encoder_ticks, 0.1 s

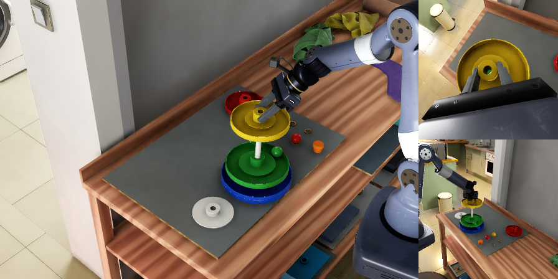R joints 26 26 101 56 43 82, 533 -87 267, 56 36 -75, 55 -84 1, 40. Torso joints 524. Base. Camera 63 1135 1280, 35 -67 -65, -89 -46 0
2340,2345,3193,2681,2540,2983,40,524,0,0,2048

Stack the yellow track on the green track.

2340,2348,3196,2686,2537,2977,36,524,0,0,2048
